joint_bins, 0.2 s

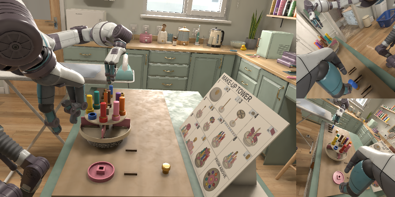R joints 130 72 -70 109 122 -82 -35, 619 -308 1063, 0 1 -100, 22 97 1, 19, tips 21 30 153, 22 86 155, 8 54 93. L joints 99 92 -52 128 128 -72 -52, 480 335 954, 0 -4 -100, -8 100 -4, 18, tips 22 -32 153, 23 -85 155, 8 -54 93. Torso joints 284. Camera 907 -739 1343, -19 90 -39, 97 23 7

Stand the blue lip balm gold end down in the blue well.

128 129 128 128 127 128 129 41 128 128 128 128 128 128 128 128 128 128 128 128 128 128 128 128 38 128 128 128 128 128 128 128 128 128 128
